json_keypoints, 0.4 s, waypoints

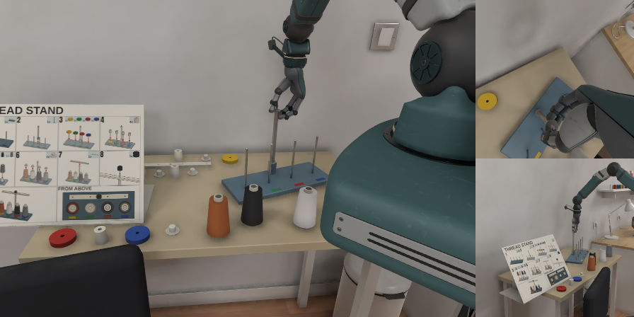R 503 -323 1002, 31 51 -80, -42 -68 -60, 17, tips 15 30 124, 24 62 124, 6 63 124. Base. Camera 23 497 1309, 54 -72 -44, -79 -61 3
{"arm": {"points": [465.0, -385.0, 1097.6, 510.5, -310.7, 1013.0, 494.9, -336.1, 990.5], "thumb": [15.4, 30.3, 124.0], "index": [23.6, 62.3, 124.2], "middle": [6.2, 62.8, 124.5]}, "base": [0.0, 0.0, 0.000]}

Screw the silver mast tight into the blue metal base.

{"arm": {"points": [432.5, -337.7, 1096.7, 512.0, -321.9, 1007.5, 493.9, -325.4, 993.7], "thumb": [16.5, 44.0, 119.8], "index": [22.4, 58.0, 123.5], "middle": [6.5, 58.9, 123.3]}, "base": [0.5, 0.0, 0.000]}
